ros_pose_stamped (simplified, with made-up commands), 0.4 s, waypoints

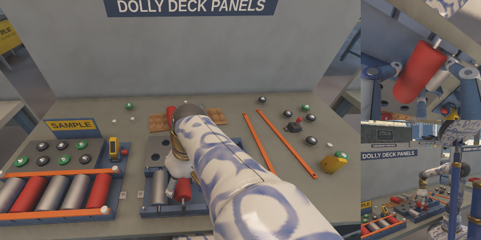R 266 140 932, 0 9 -100, -1 100 9, 61, tips 0 -37 147, 33 21 147, -33 21 147. Base. Camera 23 147 1417, 73 -3 -69, -5 -100 0
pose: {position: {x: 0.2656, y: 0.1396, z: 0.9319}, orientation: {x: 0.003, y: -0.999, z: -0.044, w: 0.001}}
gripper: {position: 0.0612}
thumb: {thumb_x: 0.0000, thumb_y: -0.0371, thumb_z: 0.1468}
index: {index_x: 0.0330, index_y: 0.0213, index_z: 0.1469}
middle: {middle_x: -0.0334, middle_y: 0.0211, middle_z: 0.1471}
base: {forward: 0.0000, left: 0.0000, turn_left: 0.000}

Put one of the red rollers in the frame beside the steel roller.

pose: {position: {x: 0.2659, y: 0.1387, z: 0.9253}, orientation: {x: 0.003, y: -0.999, z: -0.043, w: 0.001}}
gripper: {position: 0.0462}
thumb: {thumb_x: 0.0000, thumb_y: -0.0214, thumb_z: 0.1424}
index: {index_x: 0.0281, index_y: 0.0111, index_z: 0.1448}
middle: {middle_x: -0.0295, middle_y: 0.0113, middle_z: 0.1452}
base: {forward: 0.0005, left: 0.0000, turn_left: 0.001}
